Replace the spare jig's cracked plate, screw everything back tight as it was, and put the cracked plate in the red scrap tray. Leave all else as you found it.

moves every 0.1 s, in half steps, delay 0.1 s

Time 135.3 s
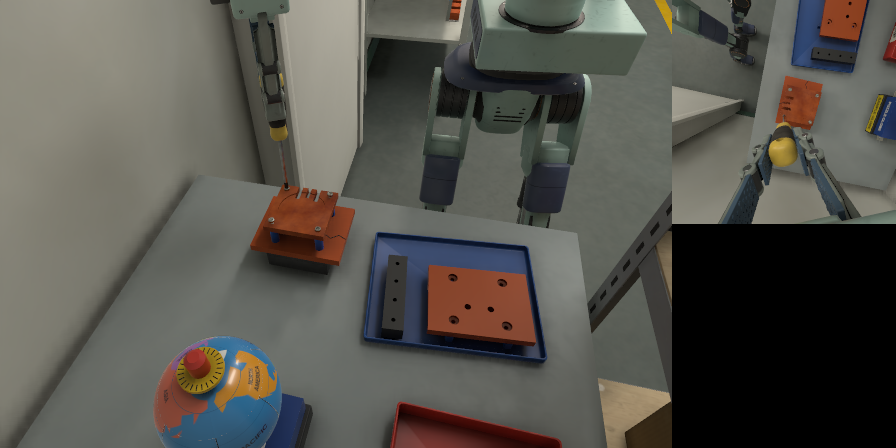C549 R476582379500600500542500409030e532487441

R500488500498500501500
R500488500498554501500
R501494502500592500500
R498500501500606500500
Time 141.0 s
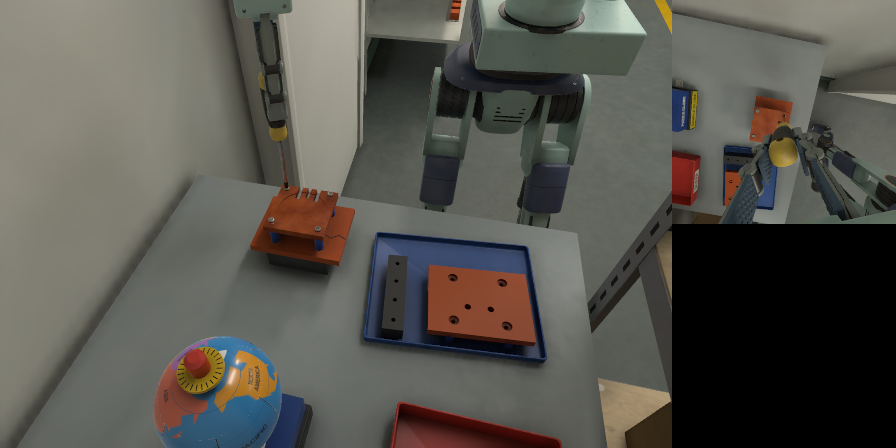C549 R476582379500600499460500592030e545483426

R498502501503396500500
R498502504503396500500
R498502504501396502500
R498502504501396502500
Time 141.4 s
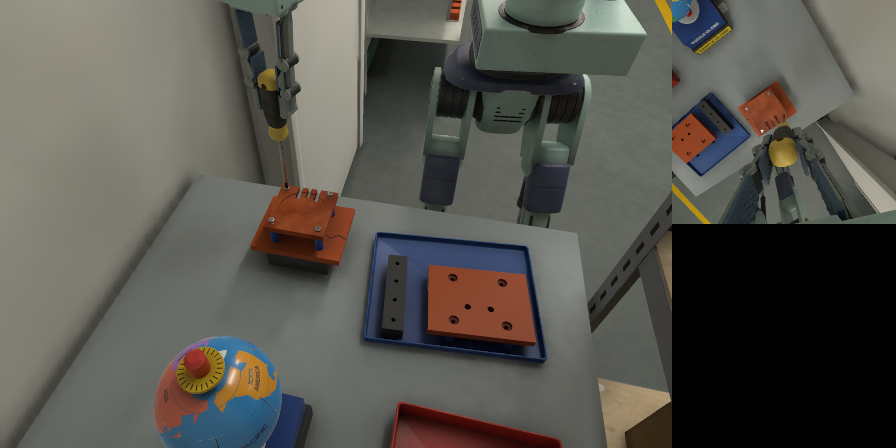C549 R476582380500600500407500536030e542483430

R497502502503394500500
R496502501503394500500e481506521
R496502501501396502500
R496502501501396502500
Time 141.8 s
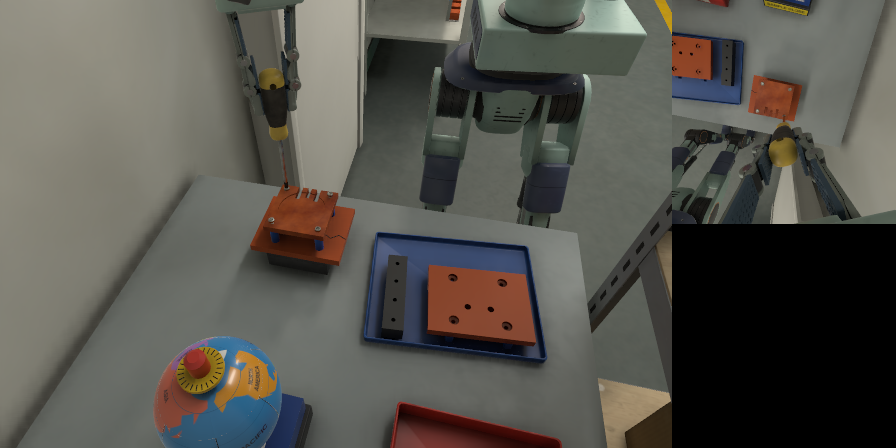C549 R476582380500600500409500459030e539484434

R497502500501396502500
R497502500501398502500
R497502500501396502500
R499502498501394502500
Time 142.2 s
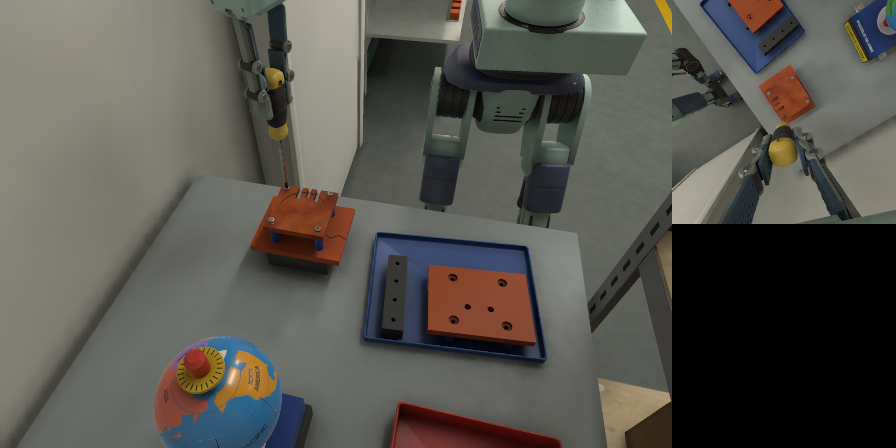C549 R475582380501600500466500406030e535485438

R499502498501396502500
R499502498501396502500e481512521
R499502498501406502500
R499494498500450500500
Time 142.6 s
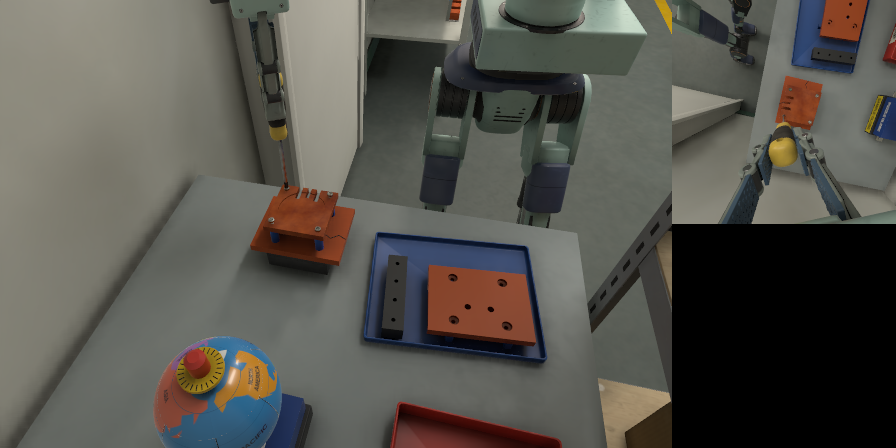C549 R475582379500600500543500410030e531488442

R498488501500502500500
R500488500498554501500
R501494502498590501500
R501498502500608500500
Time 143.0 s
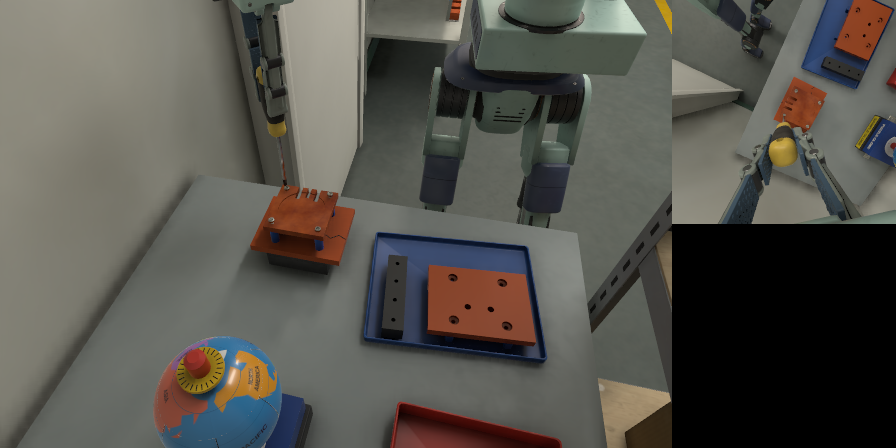C549 R475580379500600499529499404030e534486441

R501500502500608500500
R500500500500608500500
R501500502499608498500
R503498500499610498500
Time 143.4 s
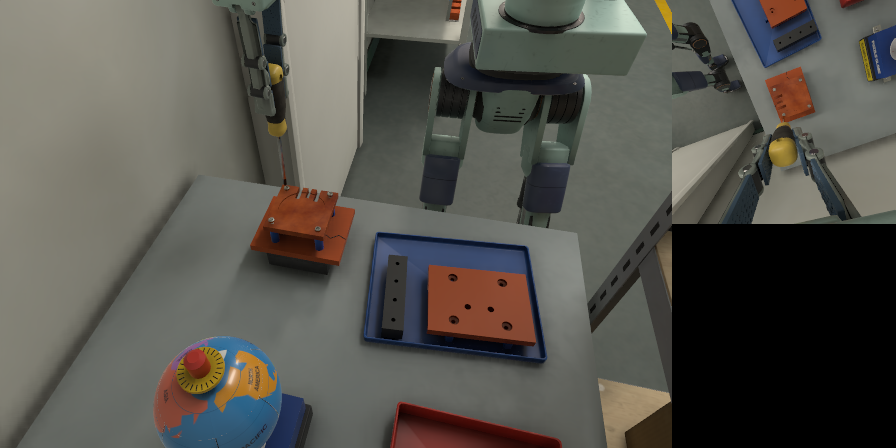C549 R475580380500600500450500414030e538484436

R503498500500612500500
R502500499500608500500
R502500499500608500500
R503500500500610500500e511496489
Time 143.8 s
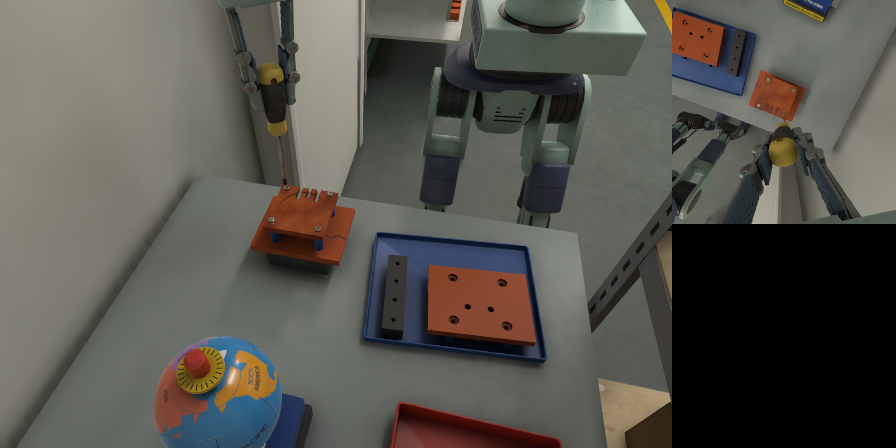C549 R476580380500600500402500480030e541483431

R503498500497608500500
R502500499497610500500
R500500497499610498500
R500500497500610500500
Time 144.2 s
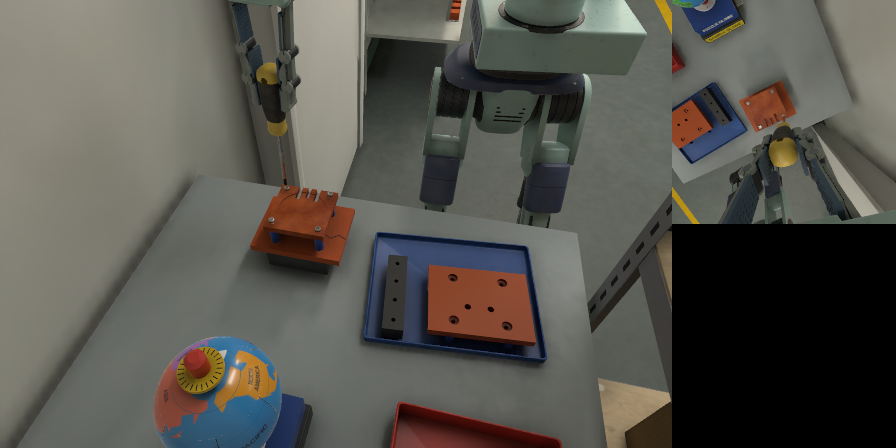C549 R476580379500600500420500559030e544482428

R502500499500610500500
R502498499498608501500
R499500498498610501500
R499500498499610498500
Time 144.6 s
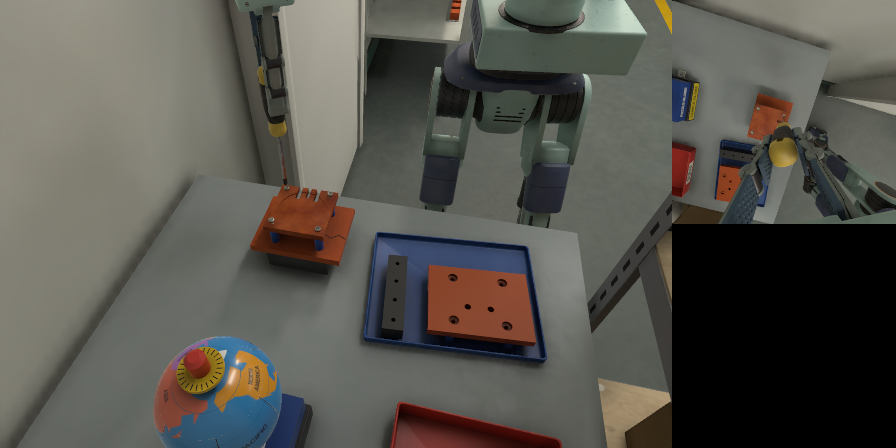C549 R476580379499600500490500599030e547482424

R499500498499610498500
R499500498500610500500
R500500497498610501500
R499498498498610501500
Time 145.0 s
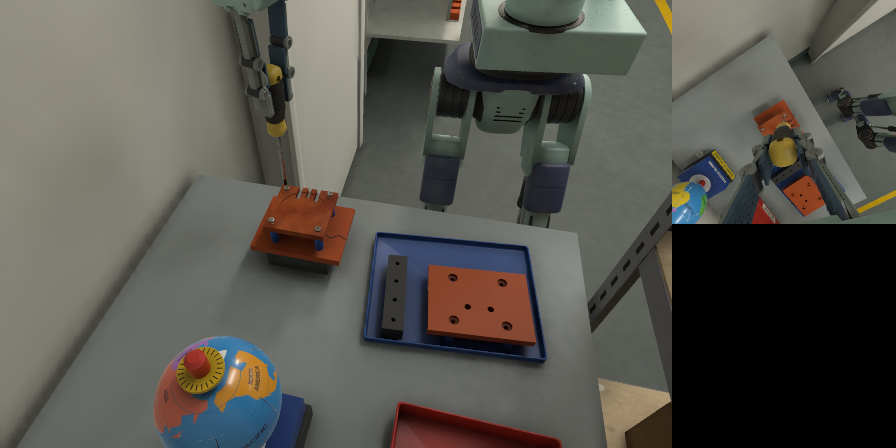C549 R476580379500600500567500574030e550483419

R497498500499610498500
R497500500499610498500e506506485
R498502501500610500500
R498500501500610500500
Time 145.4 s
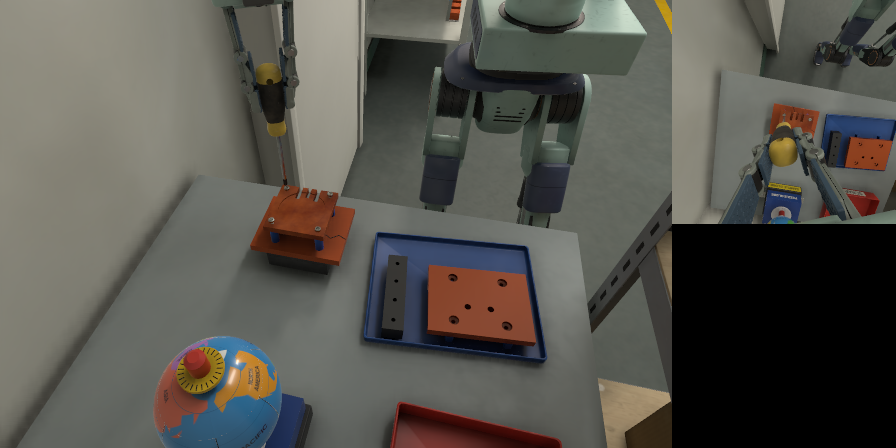C549 R475580378500600500600500499030e551484415

R498500501500608500500
R498500501500610500500
R498500501500602500500
R498498501500566500500
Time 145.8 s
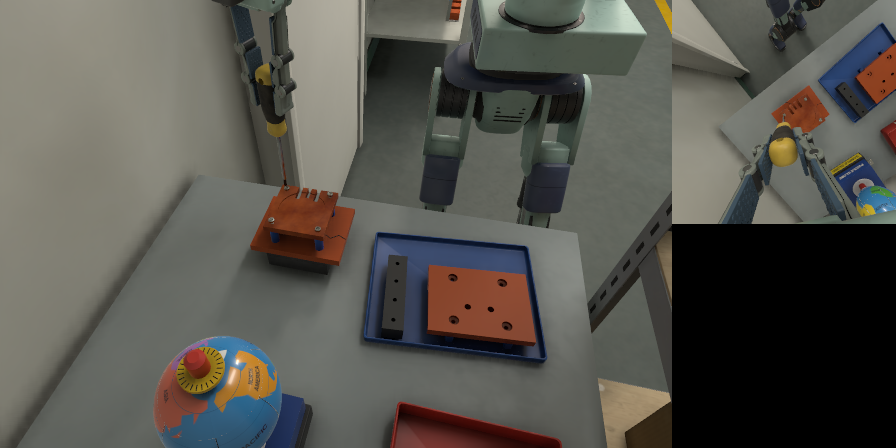C549 R475580379500600500567500426030e554486410

R500498500
hold
R500500500500500500500
R500500500
R503502500
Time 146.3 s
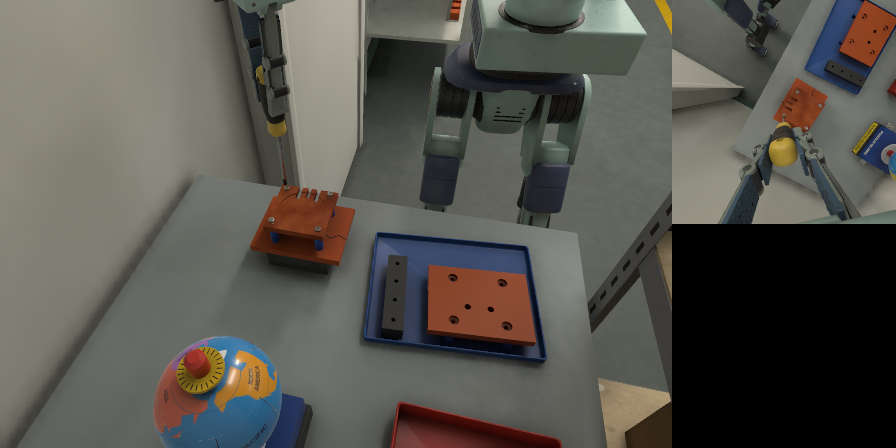C549 R475580379500600500552500414030e554487409

R504506502
R503510500
R500512500500494500500
R500508500500456500500
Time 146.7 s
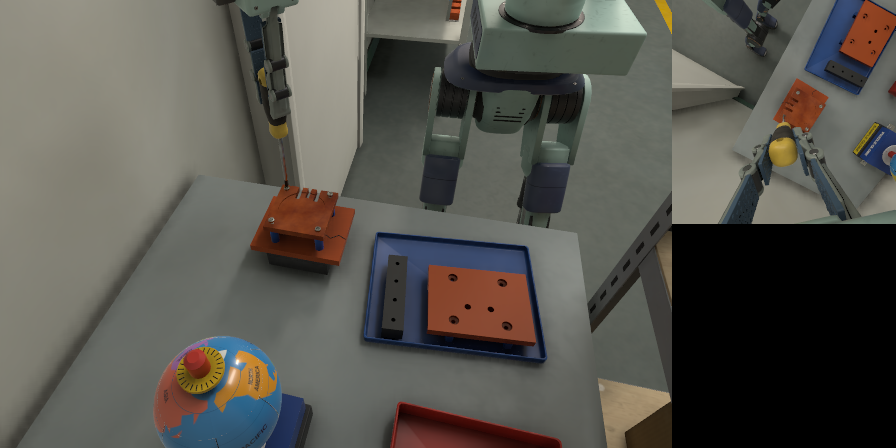C549 R475582379500600500552500415030e554487409

R502504499500416500500
R502504499500398500500
R500504500500394500500
R500504500502396499500
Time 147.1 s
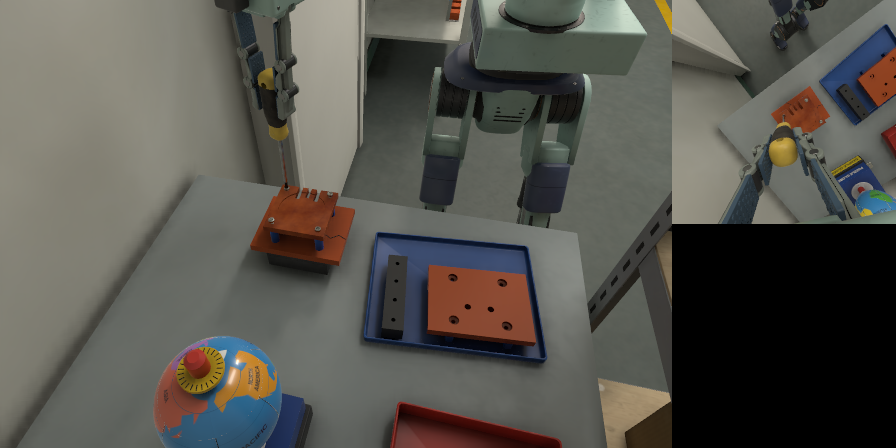C549 R476582379500600500592500460030e552485413

R500504500502396499500
R500504500500394500500e484494528
R501504502500394500500
R500504503500394500500
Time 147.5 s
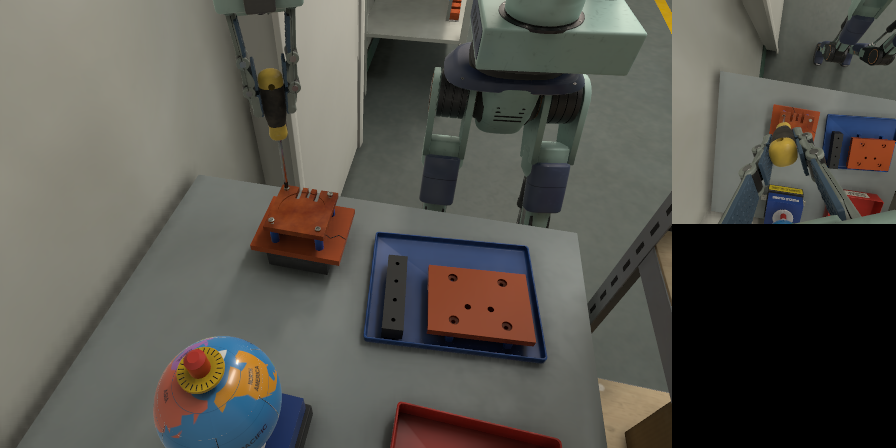C549 R476582379500600500592500538030e550484418

R500504500500396500500
R500504500500396500500
R500504500501394502500
R498504501500394500500
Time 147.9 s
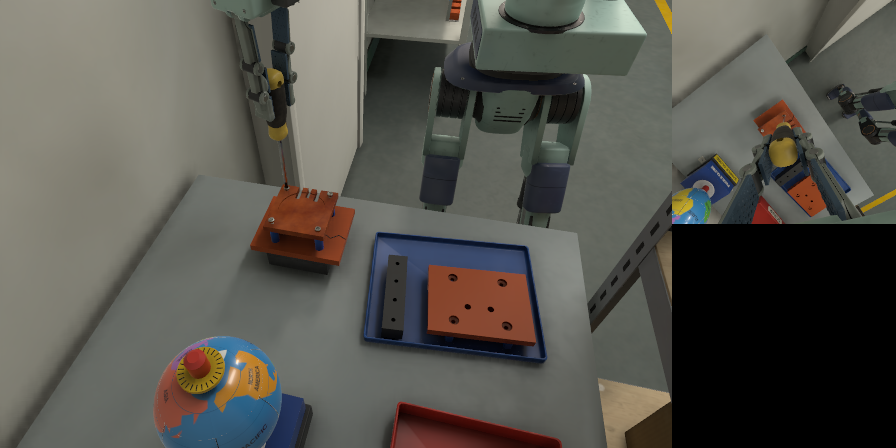C549 R476582379500600500538500592030e547483422

R498504501500394500500
R498504501500394500500
R498504501501396502500
R498504501501394502500
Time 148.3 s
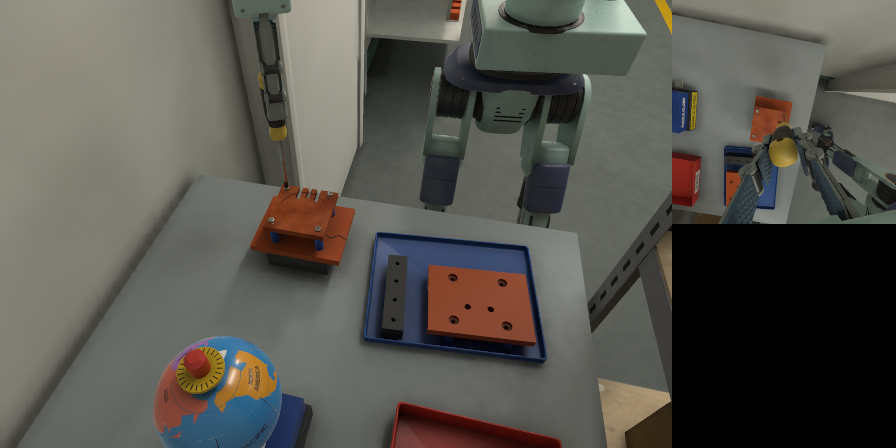C549 R476582379500600500461500592030e545483426

R498504501500394500500
R498504501500394500500e481500525
R498504501500396500500
R498504501500396500500
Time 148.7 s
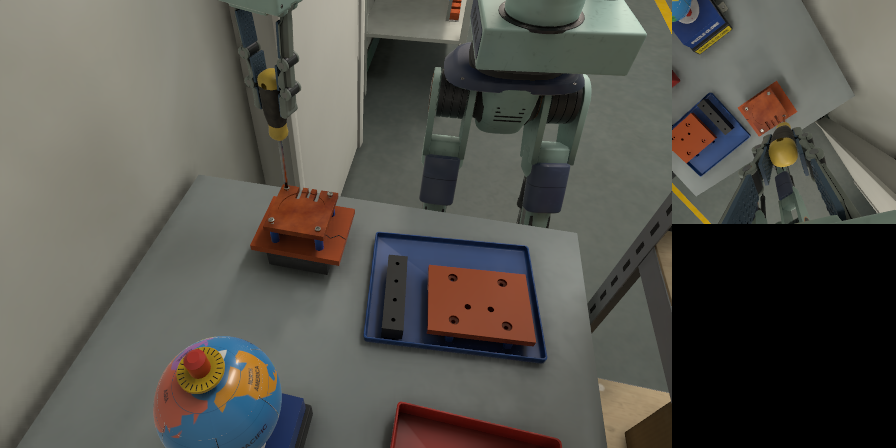C549 R476582379500600500407500537030e542483430

R498504501500394500500
R497504500500394500500
R497504500500394500500
R500504500500396500500
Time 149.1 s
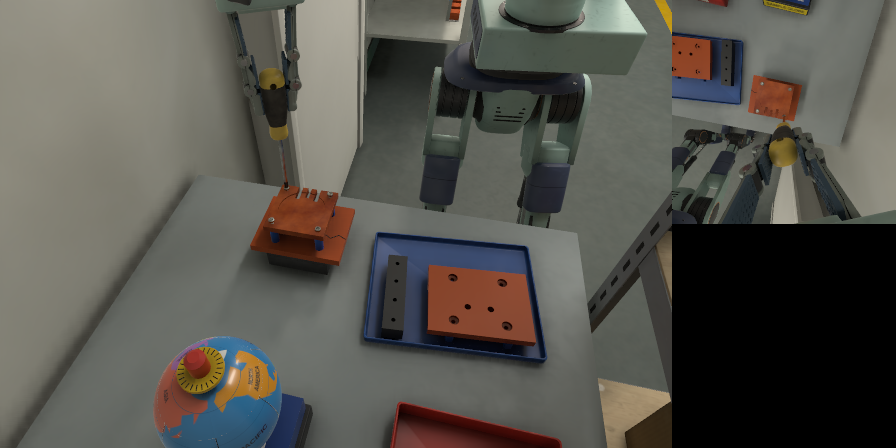C549 R476582379500600500409500458030e538484434

R500504500500396500500
R500504500500394500500
R500504500500396500500e479510525
R500504500500394500500
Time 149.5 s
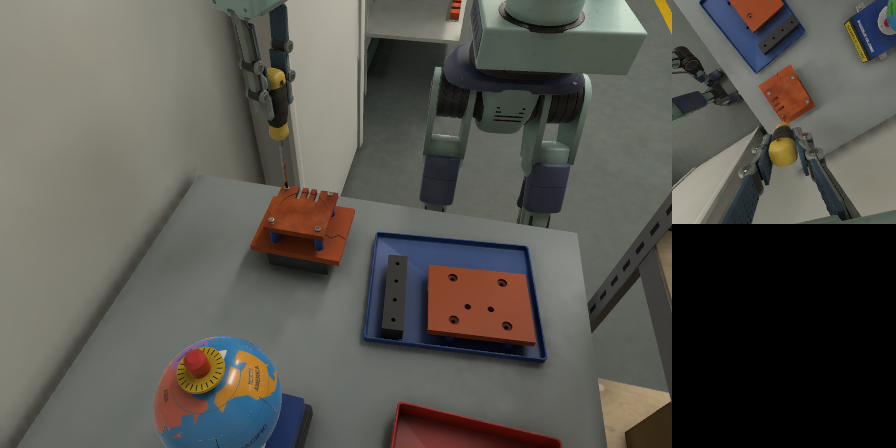C549 R476582379500600500465500406030e535485438

R498504501500394500500
R497504500502394499500
R499502498502402499500
R500496500500448500500
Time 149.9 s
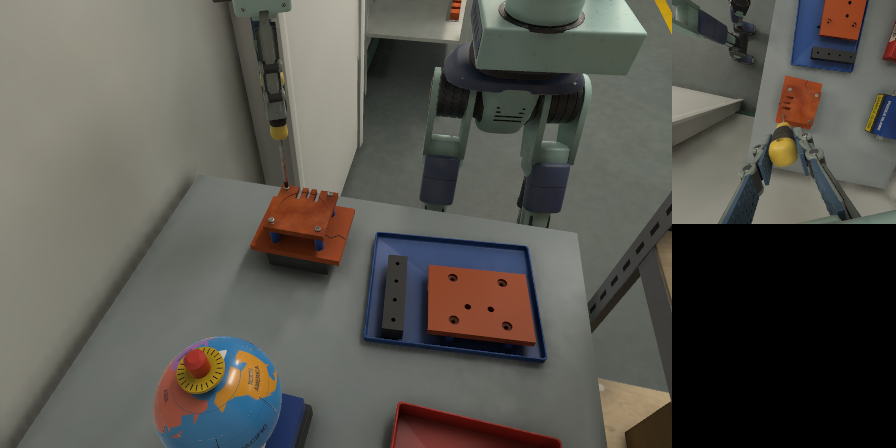C549 R476582379500600500542500409030e531487442

R500488503500502500500
R500488503499552498500
R500496500499590498500
R500500500500608500500
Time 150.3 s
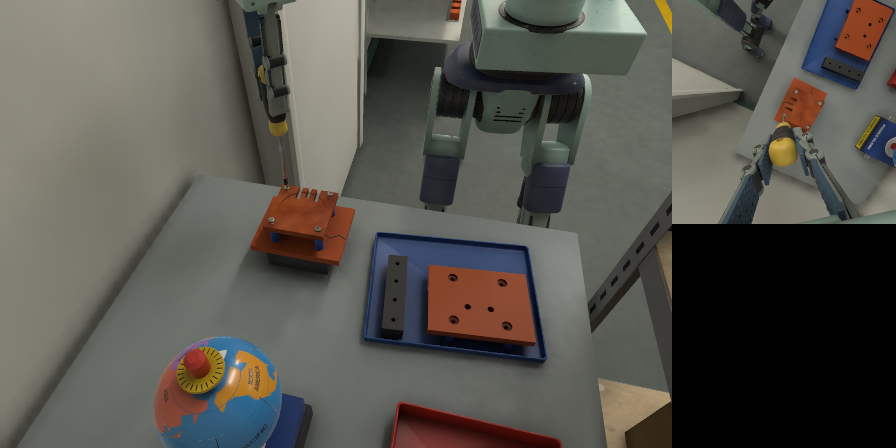C549 R476580379500600500530500404030e533486441

R500498500500610500500
R501498502500610500500
R501500502500608500500
R502500499500610500500
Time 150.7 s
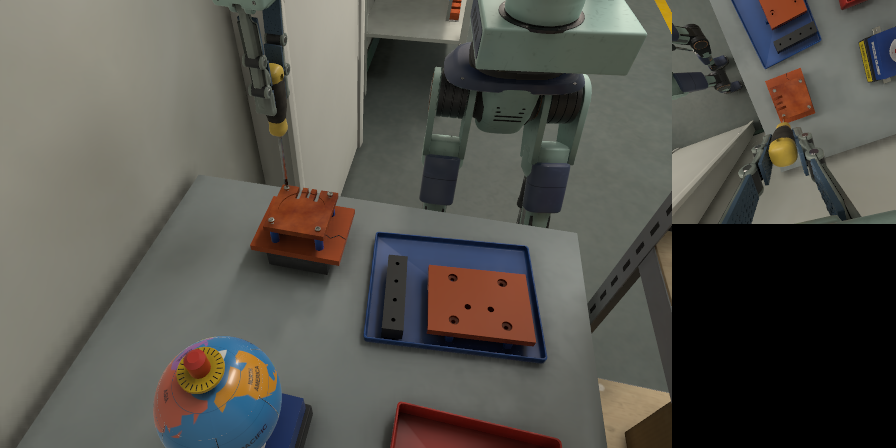C549 R476580380500600500450500414030e538484436

R502498499498610501500e513496487
R500498500498610501500
R501500502499610498500
R502500499499610498500
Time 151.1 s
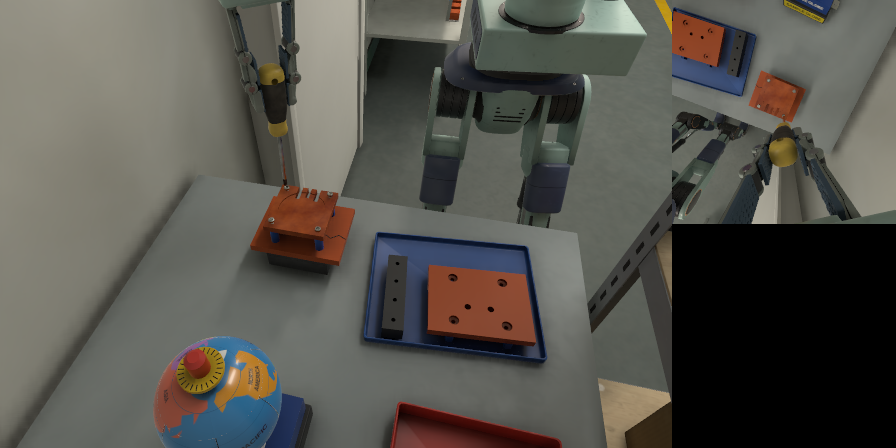C549 R476580379500600500402500479030e541483433

R502500499500612500500
R502498499500610500500
R502500499497610500500
R500500500497610500500
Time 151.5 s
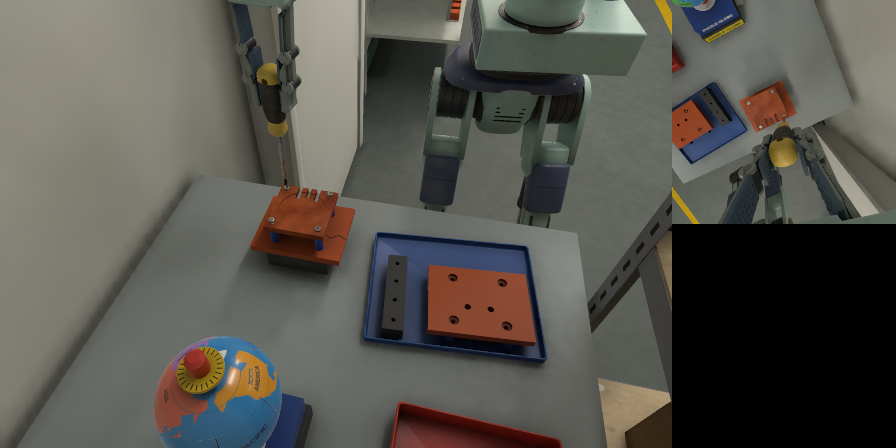C549 R476580379500600500420500560030e544482428

R500500500500610500500
R500500497500608500500
R500500497499608498500
R499500498499610498500
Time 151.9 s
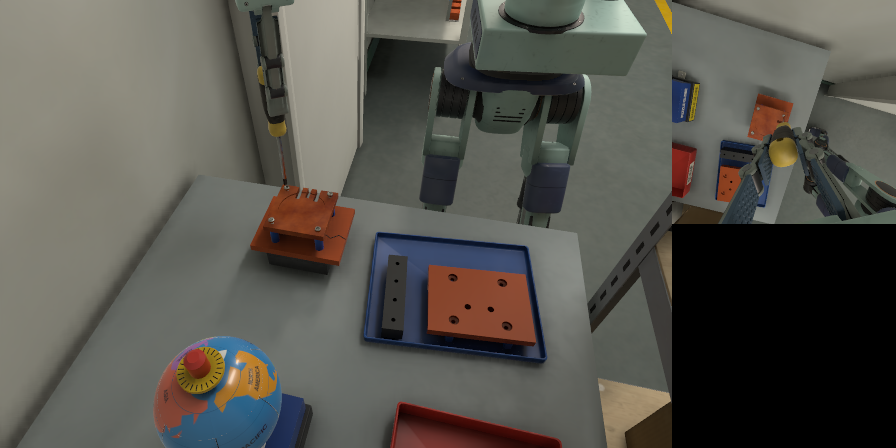C549 R476580379500600500491500600030e547483424

R499500498500608500500
R500500500498610501500
R500498500498610501500e510498487
R498498501500612500500
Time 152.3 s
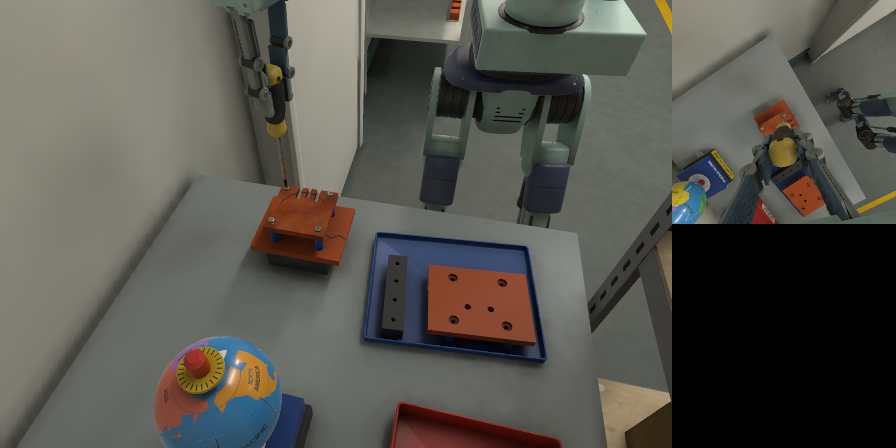C549 R476580379500600500567500574030e549483420

R497500500499610498500
R500500500498608501500
R500500500500608500500
R500500500500610500500
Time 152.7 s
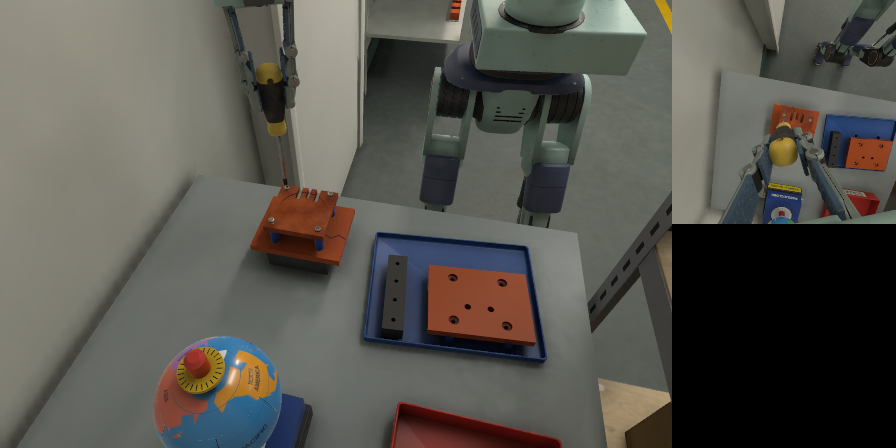C549 R476580379500600500600500499030e552484415

R498500501500610500500
R500500503498610501500
R500500500498602501500
R500500500500564500500
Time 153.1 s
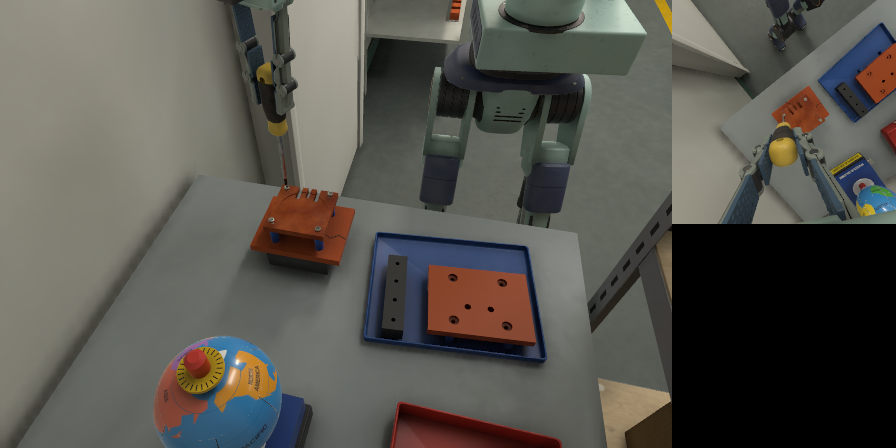C549 R475580379499600500567500426030e554485411

hold
R500500500500504500500
R500500500
hold
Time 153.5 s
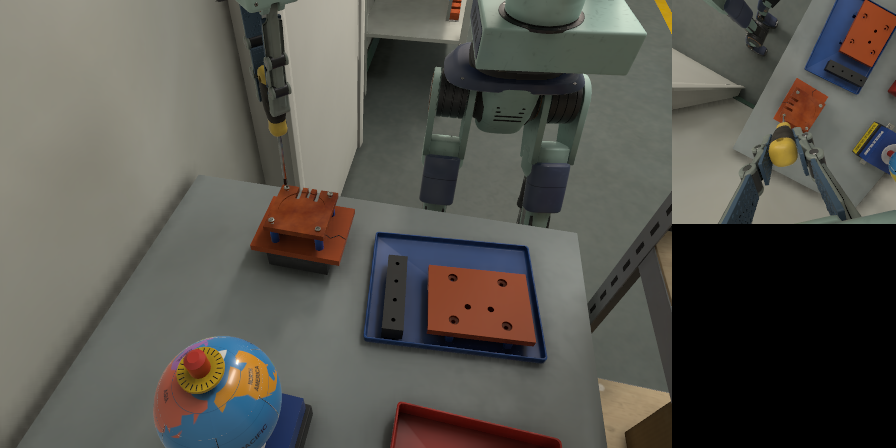C549 R475580379500600500551500414030e555486410

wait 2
R500502500
R500506500
R502510499
R502510499500492500500
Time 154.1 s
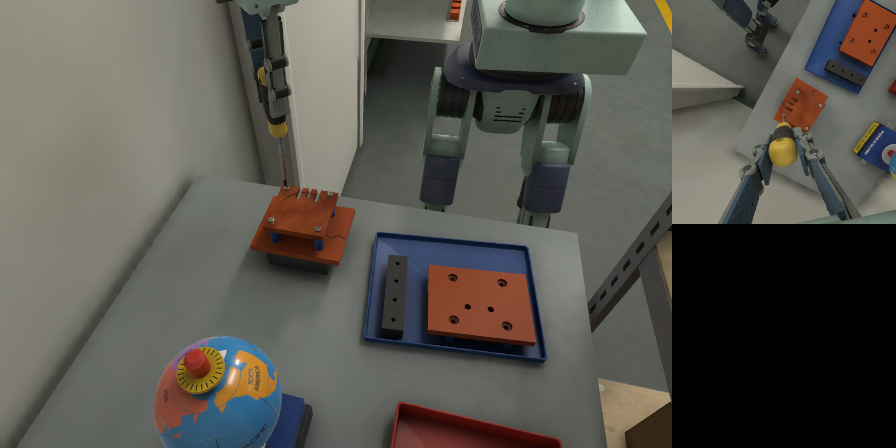C549 R475581379500600500551500414030e555486409

R500506500500454500500
R500504500500412500500e484492525
R500504500502394499500
R500504500502392499500
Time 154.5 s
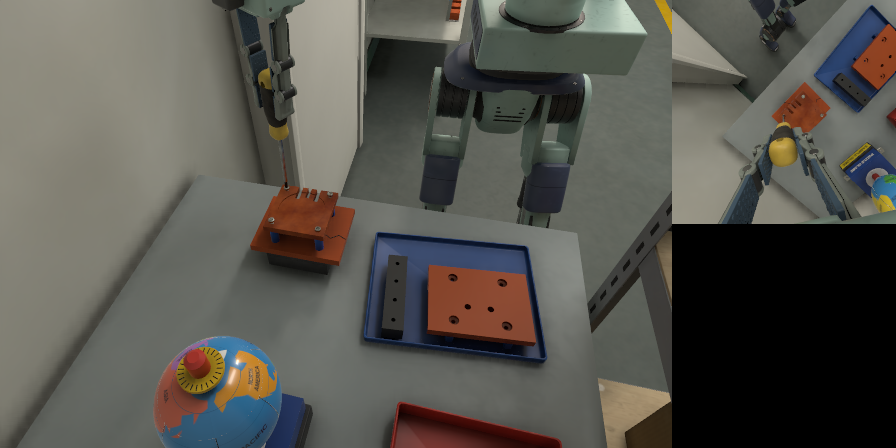C549 R476582379499600500583501445030e552485413

R500504500500390500500
R501504502500390500500
R500504500500390500500
R500504500502392499500
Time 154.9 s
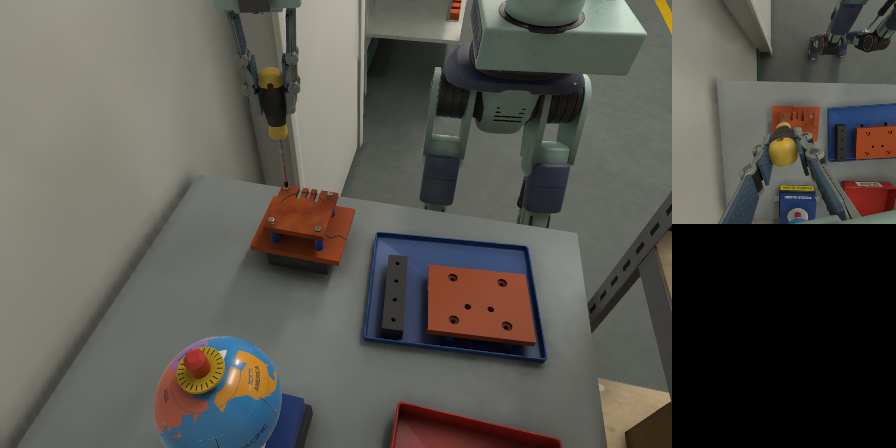C549 R476582379500600500597501525030e550483418

R500504500502388499500
R498504501500388500500
R500504503500388500500
R500504500501390502500
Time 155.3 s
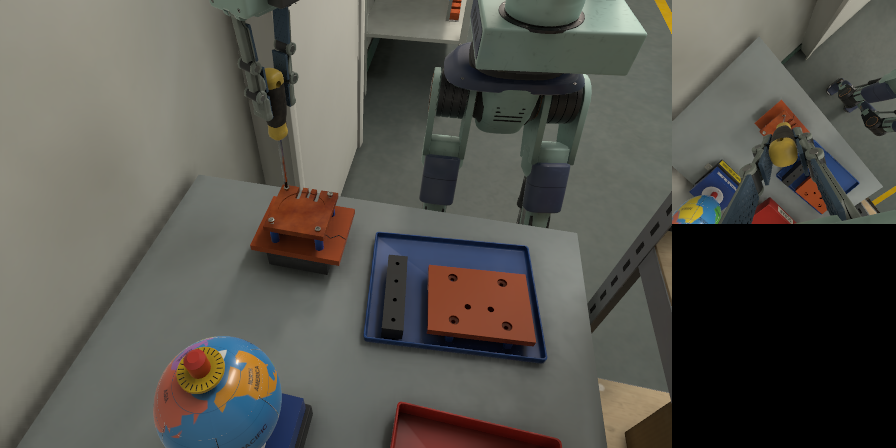C549 R476582379500600500547500588030e547483422

R500504500501388502500
R498504501500390500500e483500526
R498504501500392500500
R498504501500390500500
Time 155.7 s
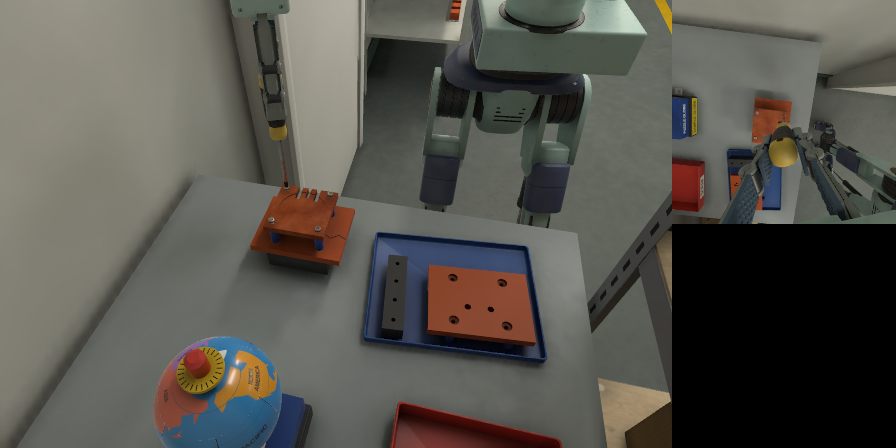C549 R476582379500600500466500594030e544483427

R498504501501390502500
R498504501501390502500
R498504501500388500500
R497504500500390500500
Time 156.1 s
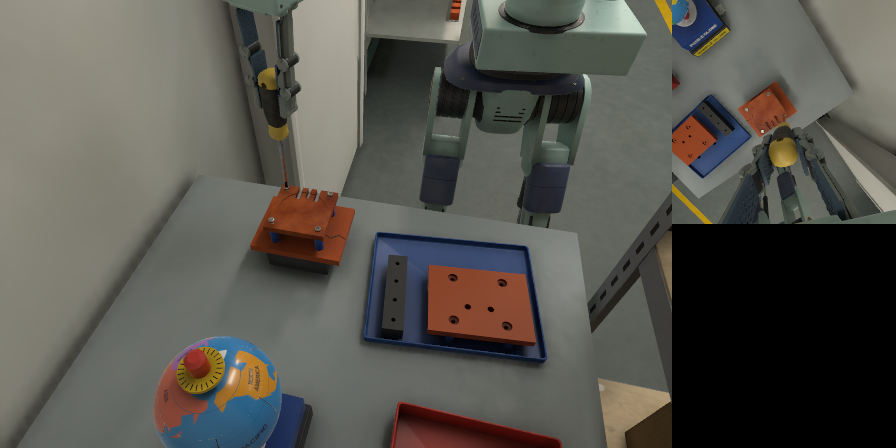C549 R476582379500600500407500538030e542483431

R497504500500390500500
R499504498500390500500e481504525
R500504500500390500500
R498504501500388500500
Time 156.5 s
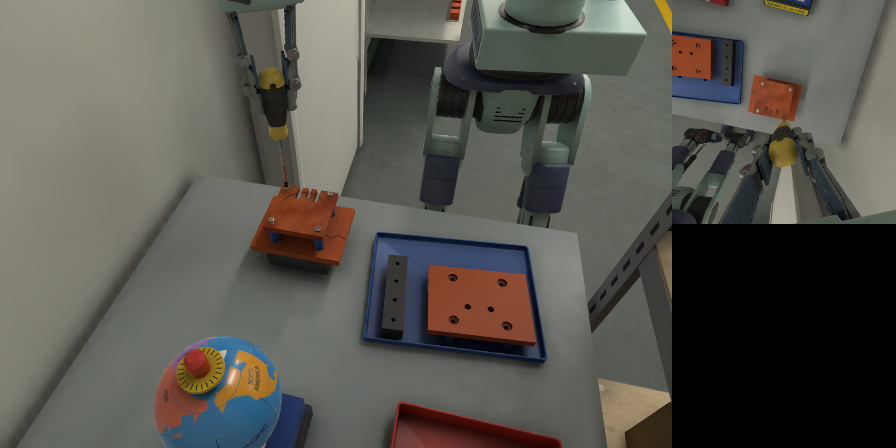C549 R476582379500600500410500456030e538484435

R500504500500390500500
R500504500500388500500
R500504500500390500500
R500504500500396500500
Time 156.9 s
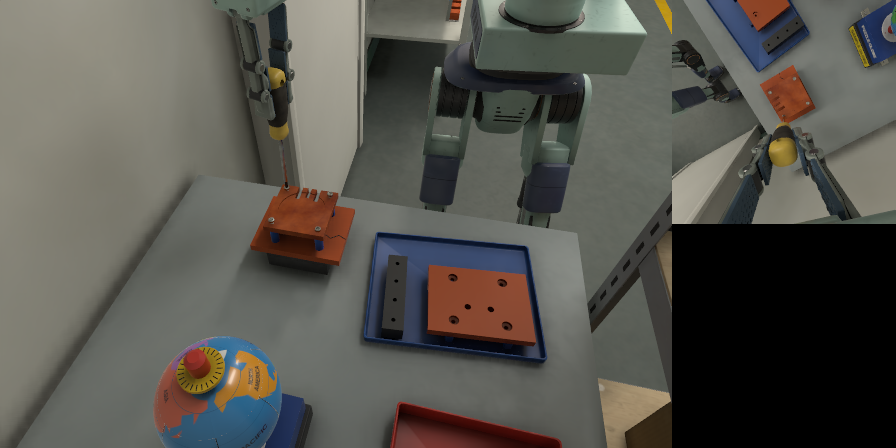C549 R476582379500600500472500404030e535485439

R500502500500420500500
R500500500500450500500
R500494500502472499500
R500488500e495504507
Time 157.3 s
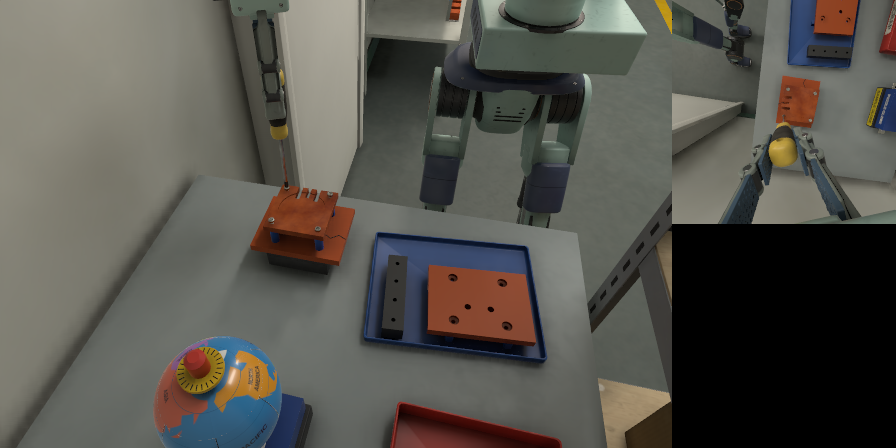C549 R476581379500600500524500403030e533486441

R500484497500510500500
R502482493498532501500
R510482484499556498500
R516484475499578498500
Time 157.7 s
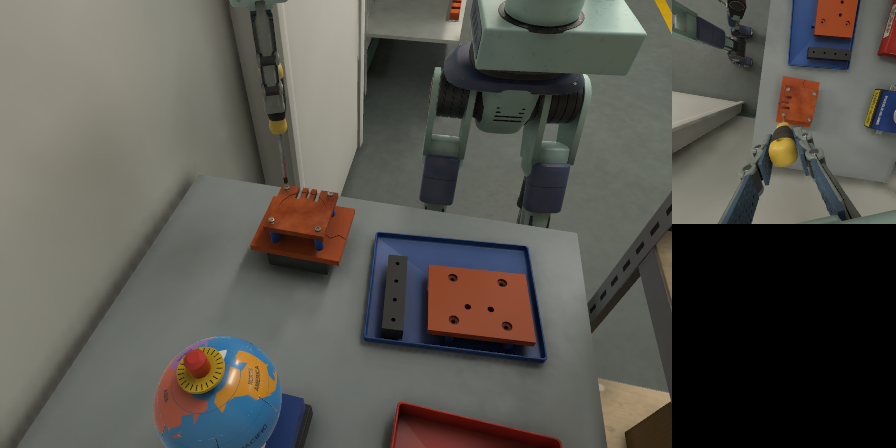C549 R476578378500600500509500400030e535485440

R519490470500586500500
R521492465500588500500
R523494464500586500500
R524498463500590500500
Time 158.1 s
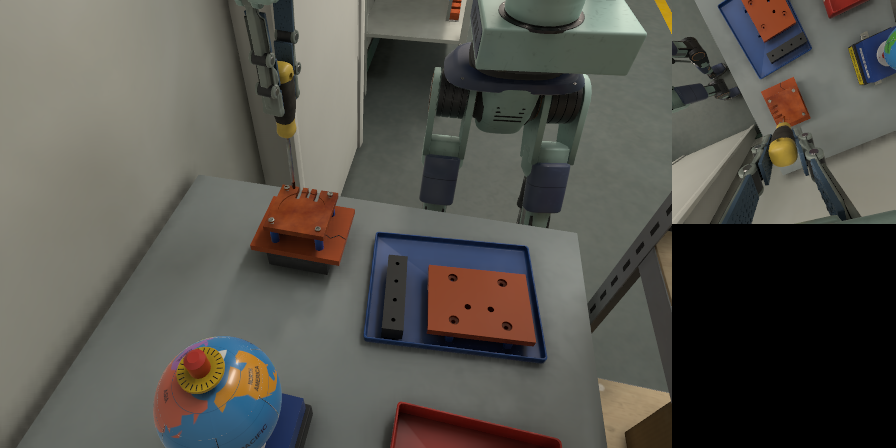C549 R481576371500600500447500415030e539484433

R523500461498590501500
R521502463497588500500
R521506465499588498500
R520510467499588498500
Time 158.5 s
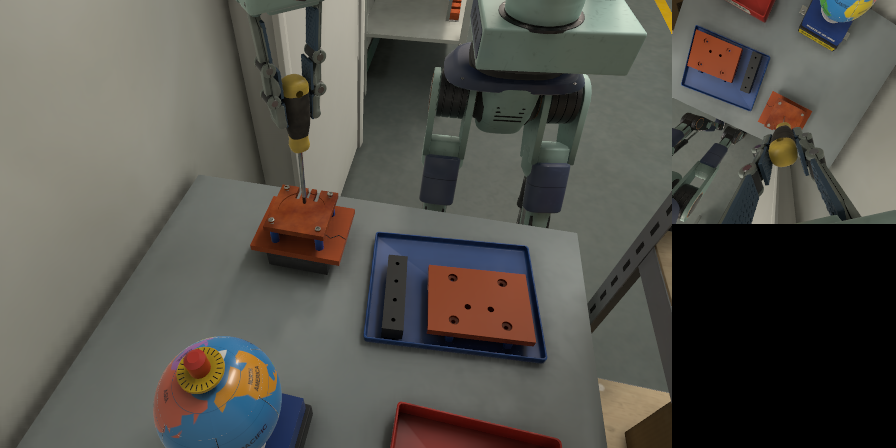C549 R486576363500600500405500468030e543484426

R519512472500580500500
R514512479500570500500
R509514488497550500500
R503514495497528500500
